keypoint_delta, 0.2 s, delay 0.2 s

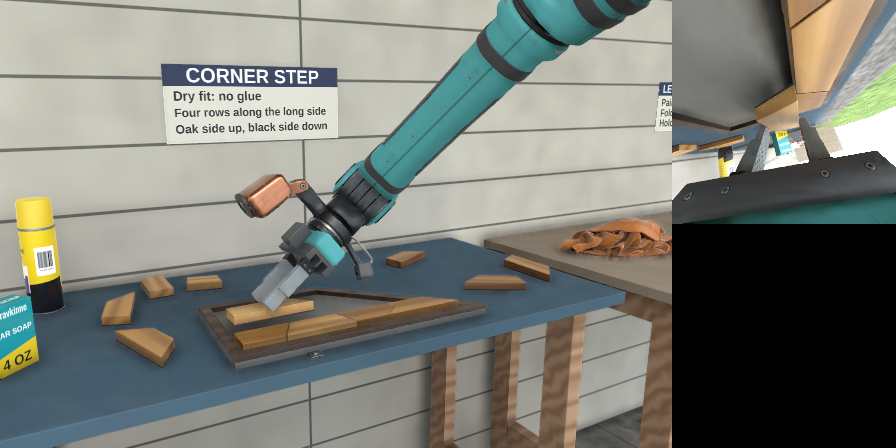R -105 266 760, -67 62 -40, 44 -9 -89, 42. Camera 325, 0 20 98, 100 1 0

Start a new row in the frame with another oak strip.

R501507500503498489493500511
